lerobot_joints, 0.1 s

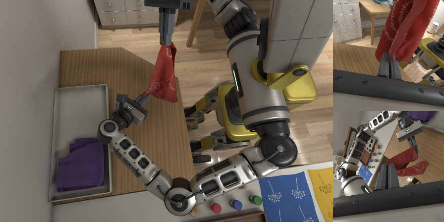R joints 114 45 -64 105 -50 84 -145, 341 -67 1309, 5 64 -76, 67 -59 -45, 2. L joints 70 24 -71 76 137 -84 -82, 397 -27 1054, -59 -72 -37, -77 64 0, 2. Torso joints 448. Base. Camera 397 251 1688, -11 -31 -94, -99 8 8
{"right_j1.pos": 113.7, "right_j2.pos": 45.2, "right_j3.pos": -64.3, "right_j4.pos": 105.1, "right_j5.pos": -50.1, "right_j6.pos": 84.4, "right_j7.pos": -145.2, "right_grip.pos": 2, "left_j1.pos": 69.6, "left_j2.pos": 23.6, "left_j3.pos": -70.6, "left_j4.pos": 76.0, "left_j5.pos": 136.8, "left_j6.pos": -84.0, "left_j7.pos": -81.6, "left_grip.pos": 2, "t1.pos": 448.2, "forward.pos": 0.0, "left.pos": 0.0, "turn_left.pos": 0.0}

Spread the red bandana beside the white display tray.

{"right_j1.pos": 112.6, "right_j2.pos": 46.6, "right_j3.pos": -64.0, "right_j4.pos": 104.0, "right_j5.pos": -50.2, "right_j6.pos": 85.3, "right_j7.pos": -147.0, "right_grip.pos": 0, "left_j1.pos": 70.6, "left_j2.pos": 28.6, "left_j3.pos": -70.0, "left_j4.pos": 81.2, "left_j5.pos": 135.4, "left_j6.pos": -81.3, "left_j7.pos": -77.6, "left_grip.pos": 0, "t1.pos": 448.3, "forward.pos": 0.0, "left.pos": 0.0, "turn_left.pos": 0.0}
